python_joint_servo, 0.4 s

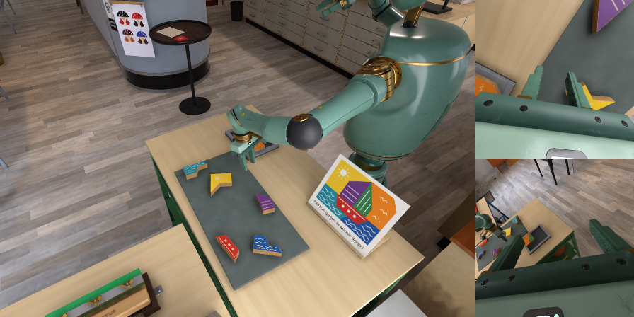R joints 88 55 -40 137 -127 91 21, 417 -129 479, 65 58 -50, 61 -79 -12, 110. L joints 73 81 -89 100 116 -97 47, 348 477 86, -20 -1 -98, 3 100 -1, 39. Torso joints 363. Base. Camera -84 1096 849, 44 -56 -70, -79 -61 -1
right.servo_j([1.537, 0.953, -0.701, 2.384, -2.211, 1.593, 0.365])
right.gripper.move(0.110)
left.servo_j([1.275, 1.417, -1.548, 1.753, 2.026, -1.685, 0.815])
left.gripper.move(0.039)
torso.move(0.363)
base.move(0.000, 0.000, 0.000)

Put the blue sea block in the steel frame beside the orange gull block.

right.servo_j([1.539, 0.952, -0.703, 2.384, -2.213, 1.594, 0.366])
left.servo_j([1.197, 1.609, -1.573, 1.672, 2.136, -1.695, 0.711])
